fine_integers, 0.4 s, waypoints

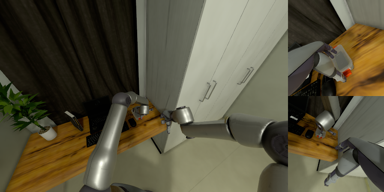R 492 79 240, 0 0 -100, 83 56 0, 106, tips 16 -12 136, 28 115 137, 6 116 138, -18 116 134. L 630 366 57, 8 10 -99, -60 -79 -13, 86, tips 19 -4 140, 28 -112 138, 6 -101 140, -18 -116 134. Camera 48 37 803, 72 34 -61, 43 -90 0
49200,7940,24030,-14713,-27754,1,10560,1640,-1216,13572,2838,11471,13733,550,11576,13786,-1762,11579,13387,63029,36632,5747,-28628,9581,-592,8585,1918,-405,13975,2809,-11184,13786,550,-10096,13967,-1764,-11599,13380

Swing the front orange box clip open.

49198,7956,24031,-14716,-27754,3,10560,1639,-1213,13573,2838,11469,13733,550,11575,13786,-1762,11577,13388,63980,37985,6557,-29389,9876,-257,10560,1652,1124,13636,2831,-11504,13743,550,-11567,13793,-1764,-11600,13379
